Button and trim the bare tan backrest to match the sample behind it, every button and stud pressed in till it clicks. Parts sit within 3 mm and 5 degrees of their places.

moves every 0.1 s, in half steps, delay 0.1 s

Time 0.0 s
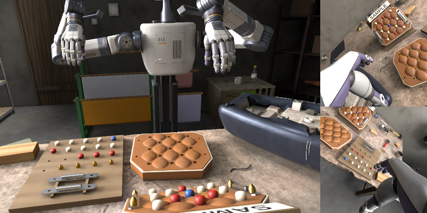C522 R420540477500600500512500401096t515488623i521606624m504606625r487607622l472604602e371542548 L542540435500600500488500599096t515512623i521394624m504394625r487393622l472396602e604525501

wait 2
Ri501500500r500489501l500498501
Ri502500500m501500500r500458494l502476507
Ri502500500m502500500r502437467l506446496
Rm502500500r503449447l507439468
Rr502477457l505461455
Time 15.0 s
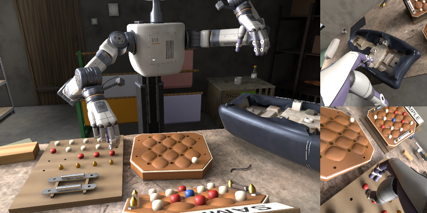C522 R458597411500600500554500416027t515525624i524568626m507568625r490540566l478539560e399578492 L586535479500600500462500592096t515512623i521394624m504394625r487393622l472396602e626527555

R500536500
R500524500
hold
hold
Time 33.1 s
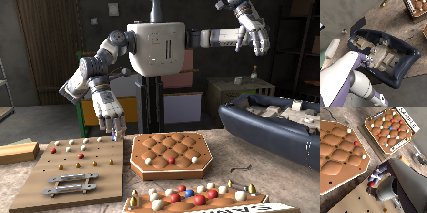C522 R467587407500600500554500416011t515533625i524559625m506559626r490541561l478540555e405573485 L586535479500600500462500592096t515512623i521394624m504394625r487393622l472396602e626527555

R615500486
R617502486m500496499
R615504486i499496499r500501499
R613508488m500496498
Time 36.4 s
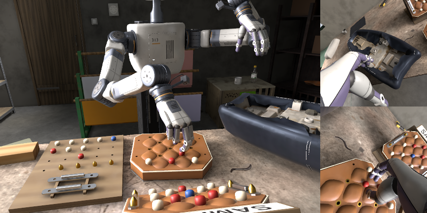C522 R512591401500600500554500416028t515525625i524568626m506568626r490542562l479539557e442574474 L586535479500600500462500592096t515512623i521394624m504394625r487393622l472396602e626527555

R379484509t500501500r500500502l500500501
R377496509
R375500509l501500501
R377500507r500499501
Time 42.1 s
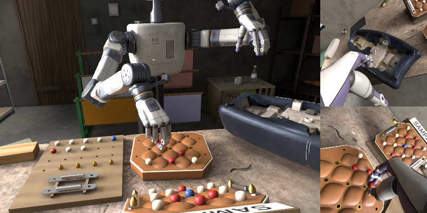C522 R498591401500600500554500416011t515532625i524558626m507559625r490541559l478541554e432575475 L586535479500600500462500592096t515512623i521394624m504394625r487393622l472396602e626527555

hold
hold
hold
R500512500
R500522500
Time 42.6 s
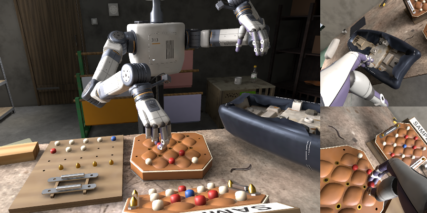C522 R498591401500600500554500416011t515532625i524558626m507559625r490541559l478541554e432575476 L586535479500600500462500592096t515512623i521394624m504394625r487393622l472396602e626527555

R500528500
R500522500
R500518500
R500514500
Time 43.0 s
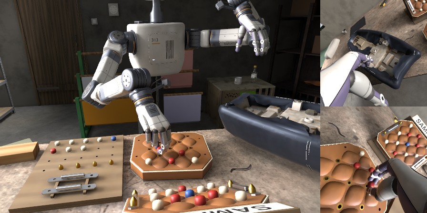C522 R498596400500600500554500416011t515532625i524558626m507559625r490541559l478541554e431576477 L586535479500600500462500592096t515512623i521394624m504394625r487393622l472396602e626527555

R500514500
R500512502
R500508500
R500504500
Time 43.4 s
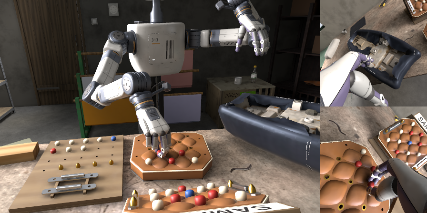C522 R498598401500600500554500416011t515532625i524558626m507559625r490541559l478541554e431578477 L586535479500600500462500592096t515512623i521394624m504394625r487393622l472396602e626527555

hold
hold
R500500500t500504499i500499500m500499500
R500498500t501500500i500499500m500499500
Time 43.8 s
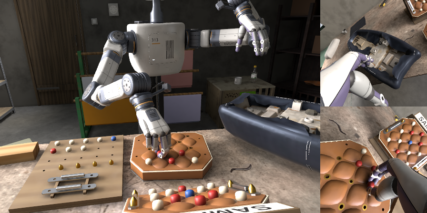C522 R498599401500600500554500416011t515532625i524558626m507559625r490541559l478541554e431578478 L586535479500600500462500592096t515512623i521394624m504394625r487393622l472396602e626527555

R500496500t500498500i500502500m500502500
R500494500t500496500i500504500m500504500
R500488500t500492499i500510499m500510499r500500502l500499501
R498480502t500494500m500508500r500500503l500498503
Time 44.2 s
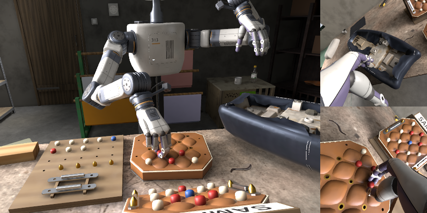C522 R498598401500600500554500416015t515530625i524560626m507561626r490541559l478541554e431577477 L586535479500600500462500592096t515512623i521394624m504394625r487393622l472396602e626527555

R490462505t500497500i500505500r500500503l500499504
R473448515m500501500r499500503l501499504
R444450531t500501500l500500502
R419464548r500500502l500500501
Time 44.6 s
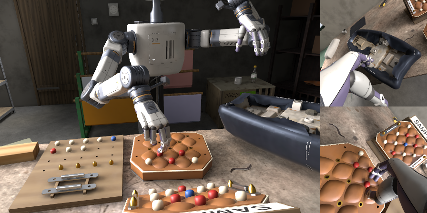C522 R496592402500600500554500416029t515525625i524568625m507569626r490541563l478539558e429576477 L586535479500600500462500592096t515512623i521394624m504394625r487393622l472396602e626527555

R403482557l500500501
R401492559
R401500559r500499501
R401502559e395490560
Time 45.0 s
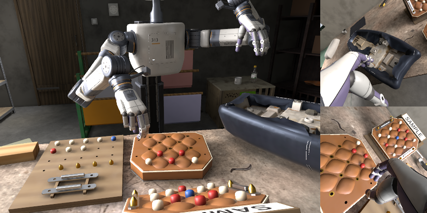C522 R478587412500600499554499416028t515525625i524568626m507568625r490541565l478539559e413577483 L586535479500600500462500592096t515512623i521394624m504394625r487393622l472396602e626527555

R399504561r500499501
R399508561
R401514559
R407520553
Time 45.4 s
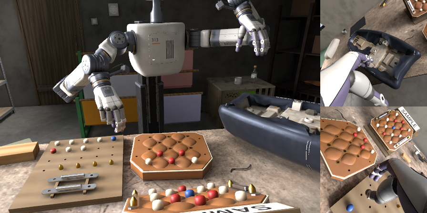C522 R459587424500600500554500416028t515525625i524568626m507568625r490540566l478539559e392574496 L586535479500600500462500592096t515512623i521394624m504394625r487393622l472396602e626527555

R425520544
R446518533
R471512518
hold
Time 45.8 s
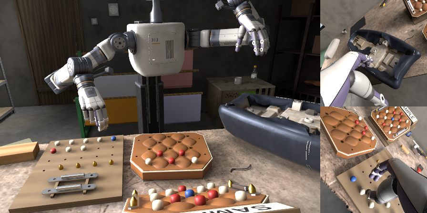C522 R443591433500600500554500416028t515525625i524568626m507568625r490540566l478539559e378569511 L586535479500600500462500592096t515512623i521394624m504394625r487393622l472396602e626527555

hold
hold
hold
R500524500
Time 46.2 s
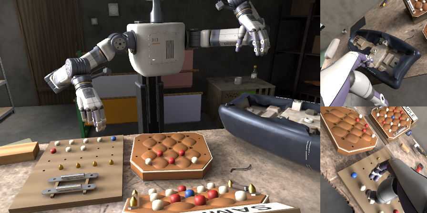C522 R442592434500600500554500416028t515525625i524568626m507568625r490540566l478539559e377569513 L586535479500600500462500592096t515512623i521394624m504394625r487393622l472396602e626527555

R500548500
R502558500
R500548500
R500534500
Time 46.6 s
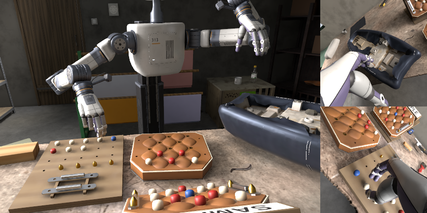C522 R442599434500600500554500416028t515525625i524568626m507568625r490540566l478539559e378572515 L586535479500600500462500592096t515512623i521394624m504394625r487393622l472396602e626527555

R500522500
R500512500
hold
hold
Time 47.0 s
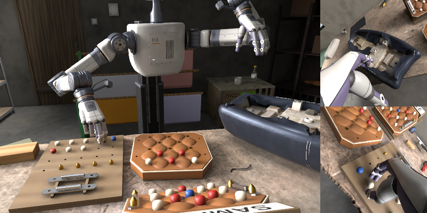C522 R442604434500600500554500416028t515525625i524568626m507568625r490540566l478539559e379574516 L586535479500600500462500592096t515512623i521394624m504394625r487393622l472396602e626527555

hold
Rt500506500i500494500m499495500
hold
Rt500506500i500494500m500495500
Rt500505500i500494500m500495500
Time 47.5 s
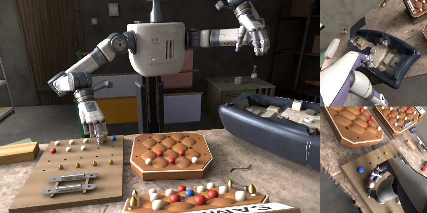C522 R442604434500600500554500416020t515529625i524564626m506565625r490540566l478539559e378574516 L586535479500600500462500592096t515512623i521394624m504394625r487393622l472396602e626527555

Rt500505500i500494500m500495500
Rt500501500i500494500m500495500
Ri499499499m500495500
Rt500507498i499497499m500499499
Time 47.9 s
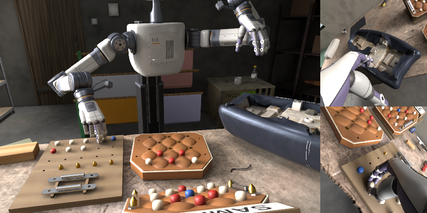C522 R442604434500600500554500416012t515532625i524559626m506560626r490540566l478539559e379574516 L586535479500600500462500592096t515512623i521394624m504394625r487393622l472396602e626527555

R500500500t501511497i499497498m500499498r500500497l501500497
R500492500t500509498i500497499m500500499
R500480500t500506498m500498499r500500497
R502458498i499496499r500501498l500501498e499490488
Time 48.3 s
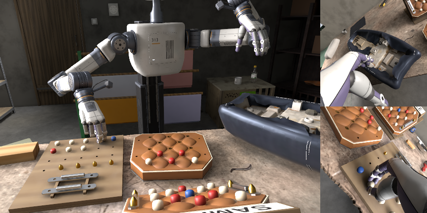C522 R442604434500600500554500416011t515533625i524559626m506560625r490540564l479539557e378574516 L586535479500600500462500592096t515512623i521394624m504394625r487393622l472396602e626527555

R510442497r500501498
R535428490t501506499
R561430483
R588450475
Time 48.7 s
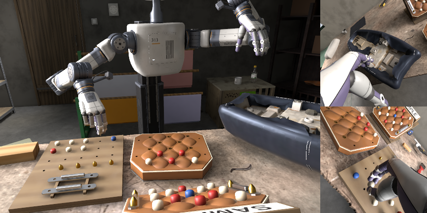C522 R445593433500600500554500416011t515533624i524559626m506560625r490541561l479540555e379571511 L586535479500600500462500592096t515512623i521394624m504394625r487393622l472396602e626527555

R606476470
R614494468r500501499l500500499
R618498468
R616500468m500497499
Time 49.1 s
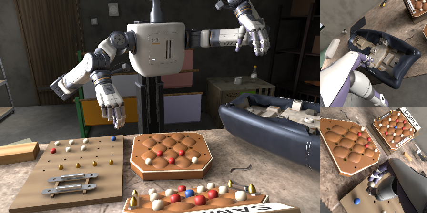C522 R464587427500600500554500416011t515533625i524559626m506560625r490541561l479540555e393574495 L586535479500600500462500592096t515512623i521394624m504394625r487393622l472396602e626527555

R616500470
R616500468t502507498
R614500468i499495499r499500499
R614502468l500500499
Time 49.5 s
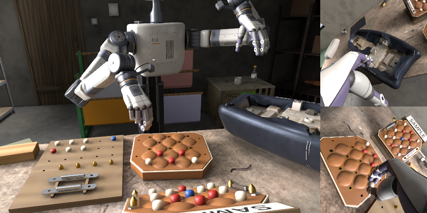C522 R487587421500600501554501416011t515533625i524559626m506560625r490542560l478540554e414577483 L586535479500600500462500592096t515512623i521394624m504394625r487393622l472396602e626527555

R614506468t501507498
R612512470
R604518472
R587522477
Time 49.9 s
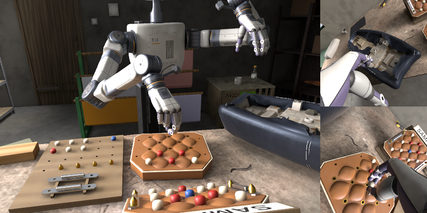C522 R509588415500600501554501416011t516533625i524559626m506560625r490542559l478540554e434576476 L586535479500600500462500592096t515512623i521394624m504394625r487393622l472396602e626527555

R563520481
R533514490
R510506497
hold
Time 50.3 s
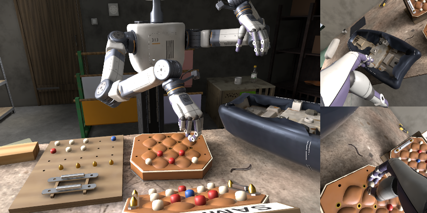C522 R523591411500600501554501416011t516533625i524559626m506560625r490542559l478540554e446575474 L586535479500600500462500592096t515512623i521394624m504394625r487393622l472396602e626527555

hold
hold
R500512500
R500522502
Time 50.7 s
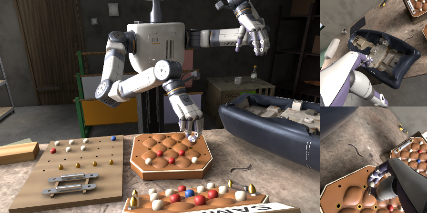C522 R523591411500600500554500416011t516533625i524559626m506560625r490542559l478540554e446575474 L586535479500600500462500592096t515512623i521394624m504394625r487393622l472396602e626527555

R500526502
R500522500
R500518500
R500514500
